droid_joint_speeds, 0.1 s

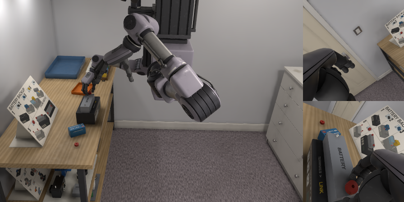R joints 14 45 80 73 -77 -58, 485 -492 149, -1 -2 -100, 65 76 -2, 33, tips 16 24 124, 23 73 125, 5 71 125, -12 42 59, -27 39 54. L joints 56 112 131 -61 91 -143, 220 311 642, 0 0 -100, -100 0 0, 96, tips 15 12 123, 26 -105 124, 5 -106 125, -16 -106 122, -40 -102 103. Torso joints 788. Base. Camera 110 1267 1099, -2 -87 -50, -100 1 4

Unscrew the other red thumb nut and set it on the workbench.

[-0.70, -0.07, 0.83, -1.54, 0.92, 2.75, 0.64, 0.000, 0.000, 0.000, -0.004, -0.021, -0.004, 0.000, -0.012, 0.005, 0.001, -0.004, 0.019, 0.001, -0.004, 0.016, 0.00, 0.00, 0.00, 0.00, -0.01, 0.00, 0.00, 0.000, 0.000, 0.000, 0.000, 0.000, 0.000, 0.000, 0.000, 0.000, 0.000, 0.000, 0.000, 0.000, 0.000, 0.000, 0.000, 0.000, 0.000, 0.00]
